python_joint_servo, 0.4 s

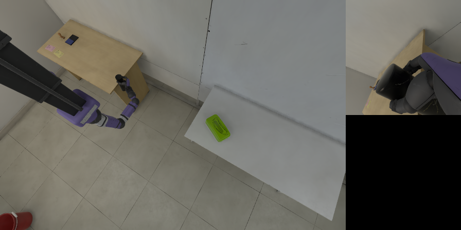R joints 89 4 93 -61 -8 108, 293 -439 112, 99 13 5, 14 -97 -21, 59, tips 14 7 123, 23 80 123, 6 82 123, -8 29 63, -17 30 56. Torso joints 178. Base. Camera -729 -21 1440, 25 -25 -94, -85 -52 -8
arm.servo_j([1.551, 0.069, 1.624, -1.063, -0.147, 1.883])
arm.gripper.move(0.059)
arm.move_thumb(0.014, 0.007, 0.123)
arm.move_index(0.023, 0.080, 0.123)
arm.move_middle(0.006, 0.082, 0.123)
arm.move_ring(-0.008, 0.029, 0.063)
arm.move_little(-0.017, 0.030, 0.056)
torso.move(0.178)
base.move(0.000, 0.000, 0.000)

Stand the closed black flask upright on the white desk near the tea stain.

arm.servo_j([1.455, 0.038, 1.925, -0.951, -0.288, 1.992])
arm.gripper.move(0.044)
arm.move_thumb(0.021, 0.046, 0.113)
arm.move_index(0.021, 0.056, 0.119)
arm.move_middle(0.005, 0.060, 0.117)
arm.move_little(-0.016, 0.031, 0.057)
